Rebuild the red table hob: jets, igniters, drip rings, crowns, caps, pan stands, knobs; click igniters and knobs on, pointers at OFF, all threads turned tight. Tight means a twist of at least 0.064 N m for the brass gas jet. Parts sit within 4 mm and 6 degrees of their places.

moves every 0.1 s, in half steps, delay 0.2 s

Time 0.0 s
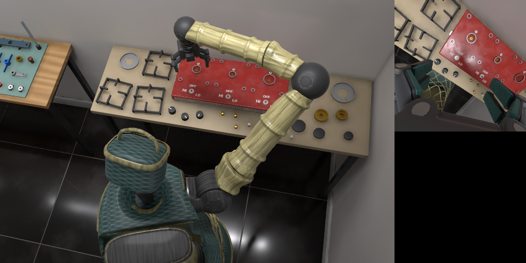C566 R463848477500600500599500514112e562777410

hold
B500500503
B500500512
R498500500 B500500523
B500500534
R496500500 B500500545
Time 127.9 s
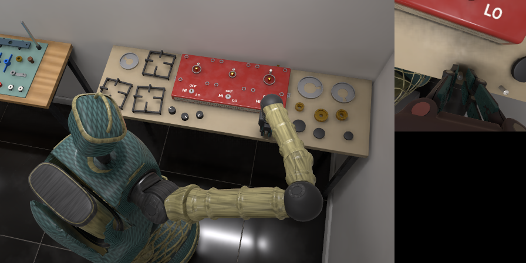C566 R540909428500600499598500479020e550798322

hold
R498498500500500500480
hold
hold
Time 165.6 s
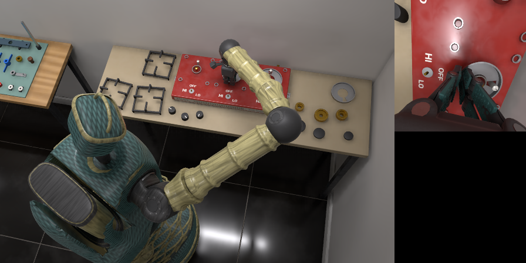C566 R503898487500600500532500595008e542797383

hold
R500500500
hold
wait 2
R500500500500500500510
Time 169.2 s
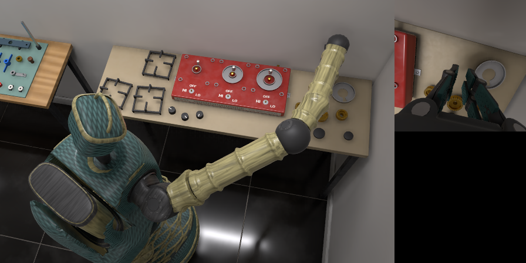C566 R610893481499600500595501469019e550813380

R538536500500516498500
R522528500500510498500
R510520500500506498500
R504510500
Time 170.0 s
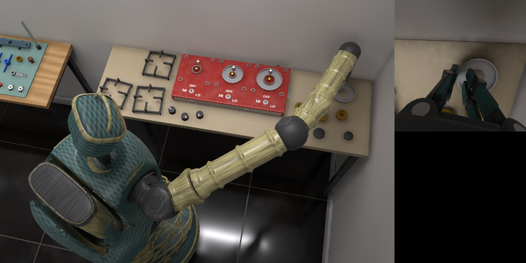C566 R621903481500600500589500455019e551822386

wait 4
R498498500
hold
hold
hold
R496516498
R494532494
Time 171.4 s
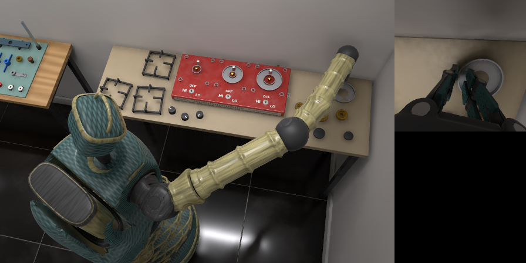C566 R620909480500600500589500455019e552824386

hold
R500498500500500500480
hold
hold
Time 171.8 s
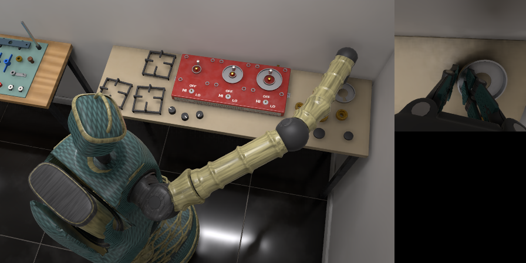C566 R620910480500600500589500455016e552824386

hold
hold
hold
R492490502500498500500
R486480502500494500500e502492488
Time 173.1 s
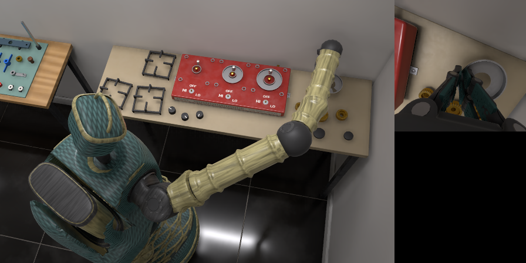C566 R596895481501600500600499498007e550809374

R384474511500436502500
R382478512500434502500
R380482512498434502500e492482494
R380484514498434502500e494488500
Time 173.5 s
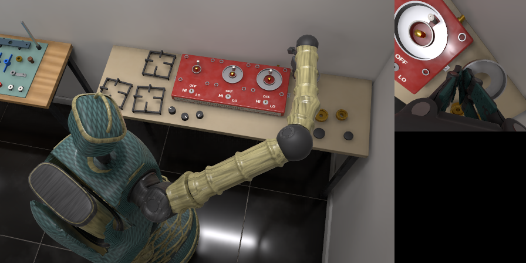C566 R571889483501600500589499545007e548802369

R380488514500434502500e494490506
R380490514500432502500e492492512
R380492516498432502500e492496520
R380494518498434502500
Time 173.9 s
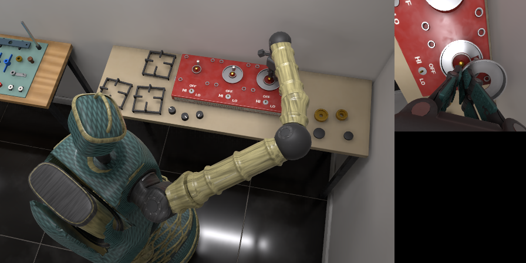C566 R545886486501600500556499583007e547799370

R382498518500434502500
R380500518500432502500e488500536
R382500518500434502500e489506540
R382504520500434502500e485506546
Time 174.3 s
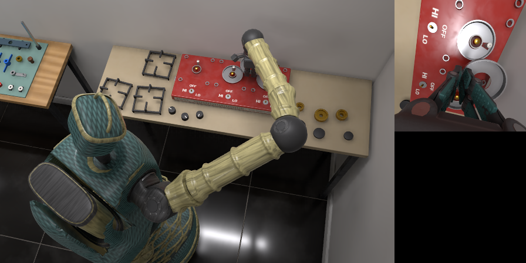C566 R519885490501600500507500600007e544797377

R384506521500436502500e481506552
R388508521500438502500e481508554
R400510519500442502500e481510554
R412514519500450502500e481512552
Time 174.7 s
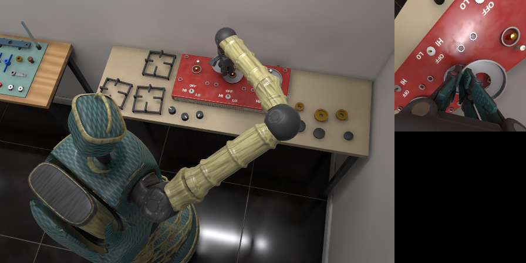C566 R493886494501600500459500591007e540798388

R426514515500460502500e483512544
R444514511500468502500e486512536
R462510510500478500500e492510524
R476508506500486500500e494508516
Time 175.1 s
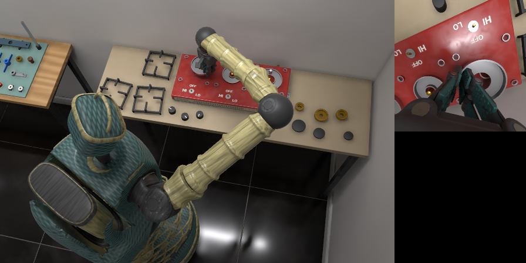C566 R477889497500600500432500573007e536800398

R486506504502492502500
R494504502
hold
R500500500500500500500
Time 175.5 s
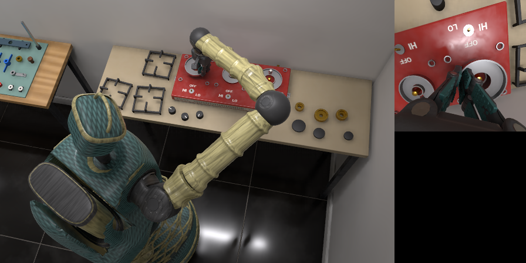C566 R473891498500600500426500568007e535802400

hold
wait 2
R498510500
R498522500
R500526500
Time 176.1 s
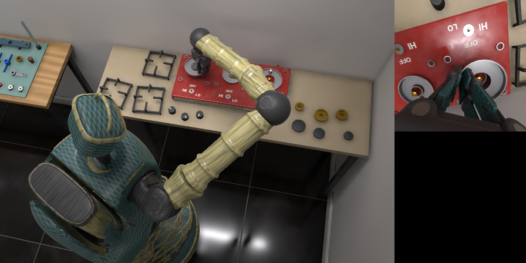C566 R473891498500600500426500568007e535802400

R500524500
R500520498
R500516500
hold
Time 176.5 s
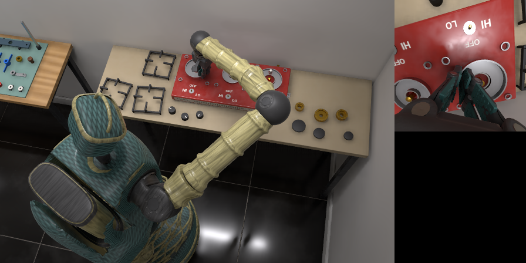C566 R473897498500600500427500568007e535804402

R498502500
hold
hold
R500502500498500500510
hold
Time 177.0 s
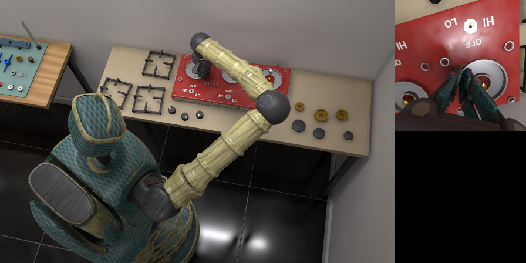C566 R473898498500600500427500568007e535804402

R498502500500500500500
hold
R500498500
hold
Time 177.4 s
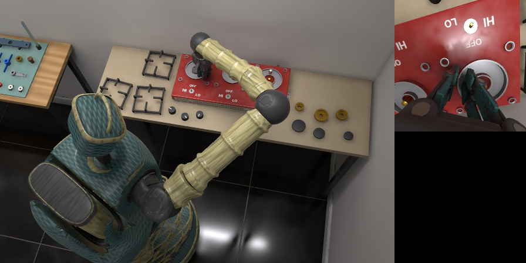C566 R473898498500600500427500568017e535804402

hold
hold
R498492500
R500482500e502498496
R502470500e502492492
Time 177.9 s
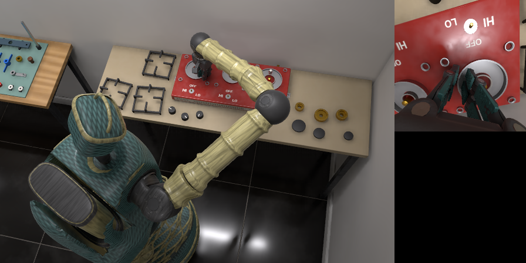C566 R473898498500600500427500568017e535804402

R506464498500504500500e500486488
R512454494500508500500e500480480
R520448492500514500506e502476472
R536448486500524500500e506474462
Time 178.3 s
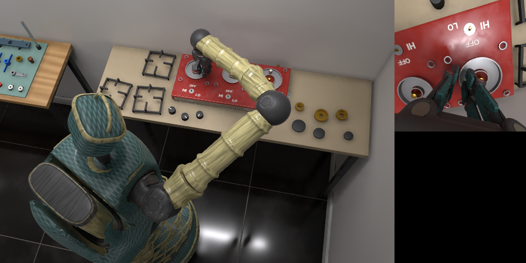C566 R475890498500600500428500570017e535801399

R552450481500532500512e511474452
R568458473500542500500e517478442
R580466469500552500508e519480438
R592476465498558500500e519484434
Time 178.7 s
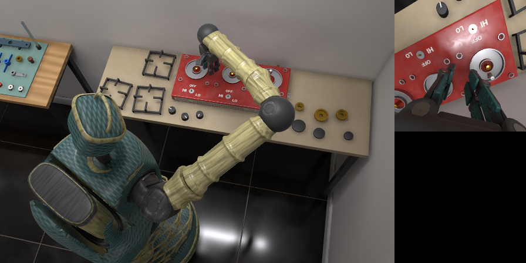C566 R486879494500600501448500585031e538795388

R601484461498562498507e519488432
R603492461500566498500e519492432
R605494461500566500508e517494436
R603500459498566500500e515496440
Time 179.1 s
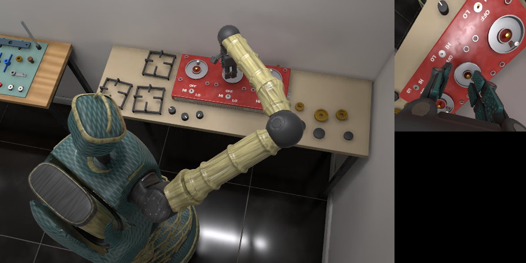C566 R508875485500600500493500600047e542793373

R605504459498566498506e515500444
R605508459500566498500e513502448
R605510461500566498504e511502450
R603514461500566498500e511506458
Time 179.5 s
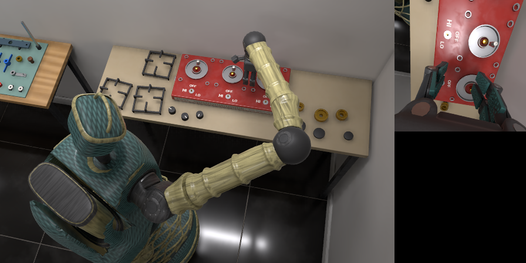C566 R531876476499600500543500590062e546793360

R601518461498564498500e510508462
R601524461498562498500e510510466
R596530463500560498500e510512472
R590536465500558498500e510514478
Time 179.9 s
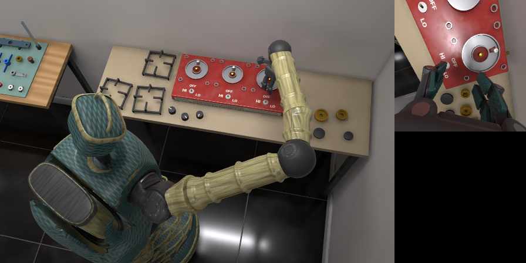C566 R554880468499600500581501559067e548795351

R580540469500552498500e510516484
R566544473500544498500e508516490
R554542479500536498500e508516494
R540538485500526498500
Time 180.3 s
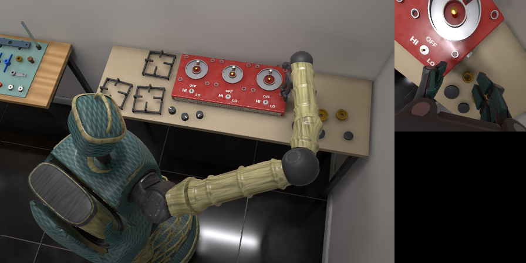C566 R572889460500600500598500522067e551799347

R528532488500518498500
R516526494500510500500
R508516498500504500500
R502508498
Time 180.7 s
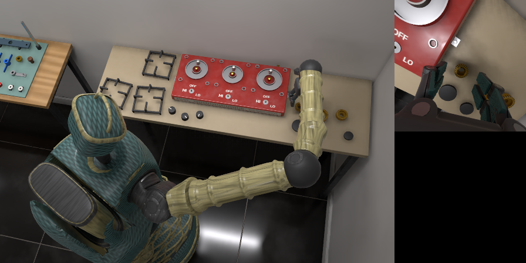C566 R579897458500600500600500507067e552802347

R500502500500502498500
hold
R498500502500500500500
R498500500
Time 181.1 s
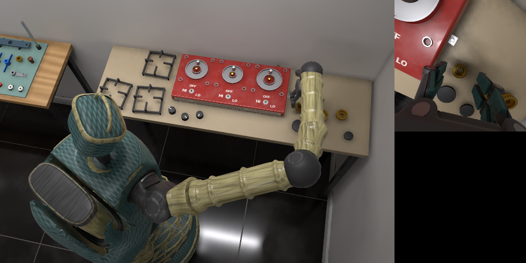C566 R580898458500600500600500505067e552802347

hold
hold
hold
R498512500500500500492
R498528500500500500485
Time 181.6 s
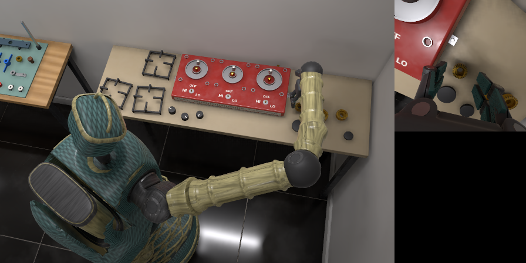C566 R580898458500600500600500505067e552802347

R498538500e508518506
R498538500e508520506
R498532500
R498522500
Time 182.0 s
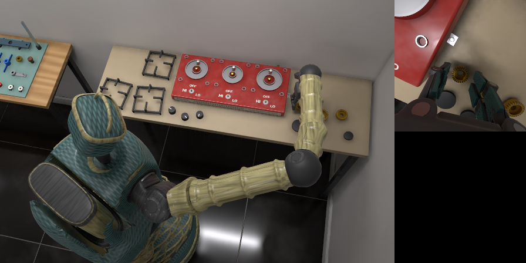C566 R580906457500600500600500505052e554805349

R498512500
hold
hold
R498498500500500500482
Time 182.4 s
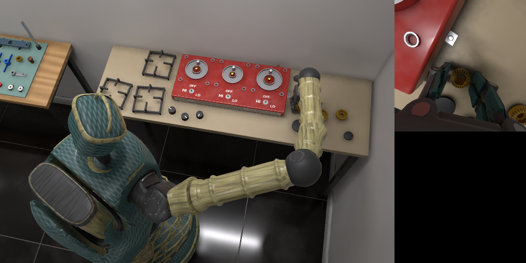C566 R580909458500600500600500505052e554806349

hold
hold
hold
R500500500500500500495
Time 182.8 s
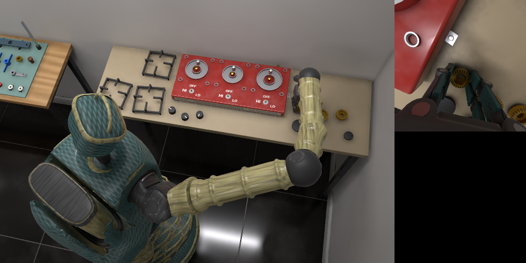C566 R580909457500600500600500505037e554806349

hold
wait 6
R500492502
R498480502
R496466502
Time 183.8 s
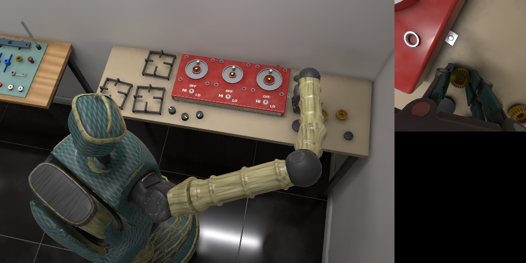C566 R580909457500600500600500505037e554806349

R492454504
R484440510e490478496
R472434516e488474500
R456434523e484468508
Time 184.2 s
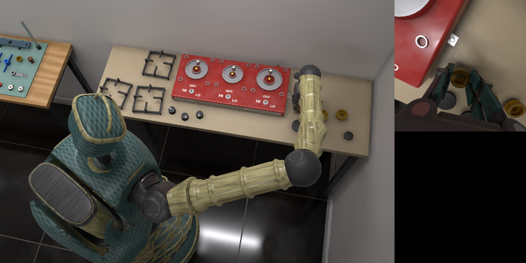C566 R579901458500600500600500505037e552802348

R440438533e480464518
R423450543e478466530
R411458549e475466540
R401470553e475468546
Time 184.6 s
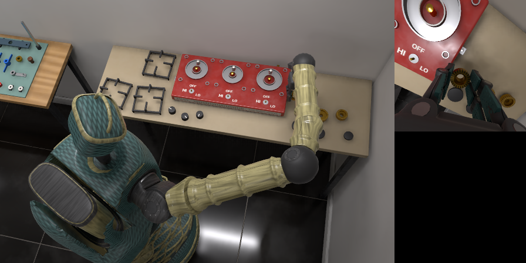C566 R568887464500600500600500505037e548794352

R397478555e473470552
R397488557e471474558
R397494557e471478562
R397500557e471482564
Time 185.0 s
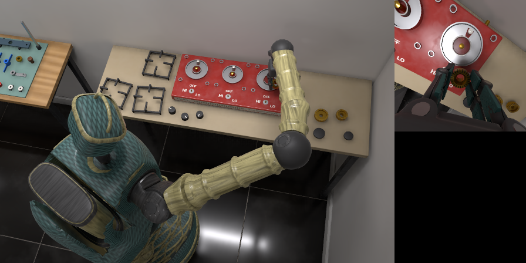C566 R546881476500600500600500505037e542787363

R397504555e469486566
R405512551e469490564
R413518547e471494562
R428522537e475498554
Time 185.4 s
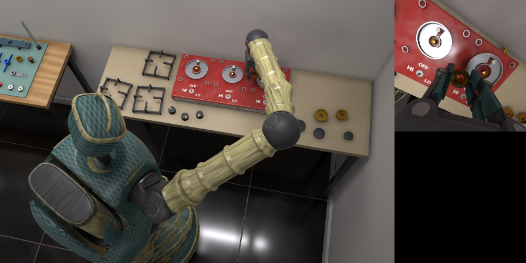C566 R523882488500600500600500505037e534784378

R444522529e481502542
R462518520
R476514514
R486508508
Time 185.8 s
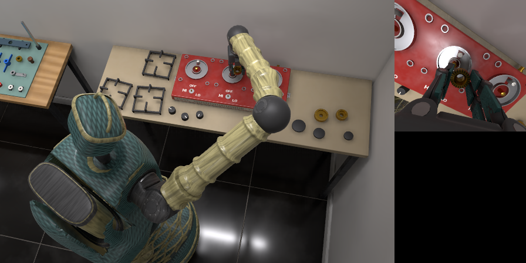C566 R509887496500600500600500505037e530784388

R494504502
hold
hold
R500500500
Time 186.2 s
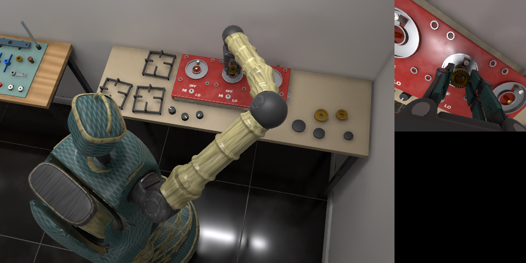C566 R506889497500600500600500505037e529784390

hold
hold
hold
R498510500
R496522500
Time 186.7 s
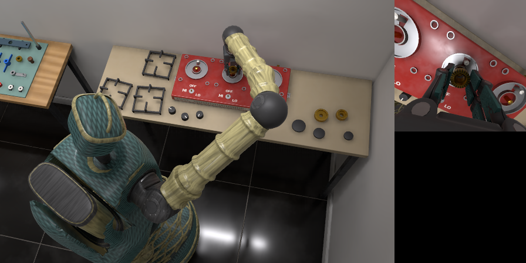C566 R506889497500600500600500505037e529784390

R496526500
R498522500
R500518500
R500516500e506512504
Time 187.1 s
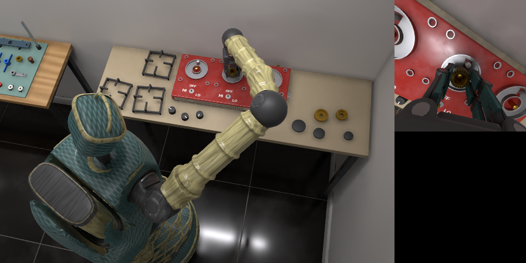C566 R506894497500600500600500505037e529785391

hold
R500502500
hold
hold
